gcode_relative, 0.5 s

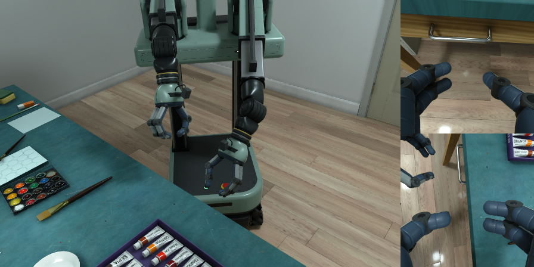R 653 -140 228, 50 2 -87, 64 -69 35, 36, tips 0 -27 129, 12 26 131, -12 26 131. L 702 -29 80, 50 -50 -71, -71 -71 0, 40, tips 0 29 146, 12 -28 146, -12 -28 147. Camera 1404 -72 734, -83 1 -55, 5 100 -5

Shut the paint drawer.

T1 G91 G1 X0.1 Y-0.4 Z0.0 A0.0 B0.0 C0.0 S36.2
T2 G91 G1 X-1.7 Y1.6 Z3.1 A0.0 B0.0 C0.0 S39.7
